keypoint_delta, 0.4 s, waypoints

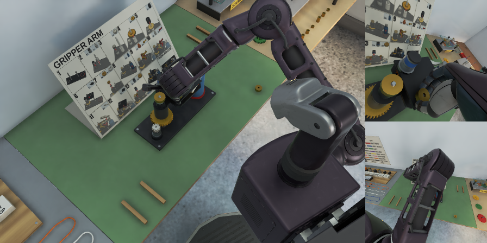R -14 846 625, 0 100 -1, 18 1 98, 18, tips 12 24 104, 20 55 105, 5 55 105, -8 35 47, -18 35 42. Base. Camera 1022, 0 85 53, 100 0 0

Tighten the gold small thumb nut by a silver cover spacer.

R500499500510500496492500507t500497500i500503500m500503500r500500500l501499501 B500500500
